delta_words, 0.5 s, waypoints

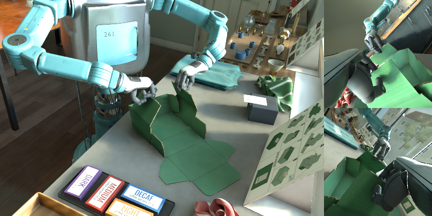R -5 548 861, 37 91 16, 84 -40 36, 0, tips 16 35 104, 18 55 110, 7 45 62. L 115 549 947, -28 92 -29, 63 40 66, 1, tips 16 -35 105, 19 -55 110, 6 -47 65. Base. Camera 688, 4 55 83, 100 -8 0

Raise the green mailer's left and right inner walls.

R left 44 down 8 near 31 tipnear 2 tipleft 6t503501501i504486489m500500500 L right 44 down 8 away 31 tipaway 5 tipright 4 close 1t502497499i503514489m500501498 B500500500
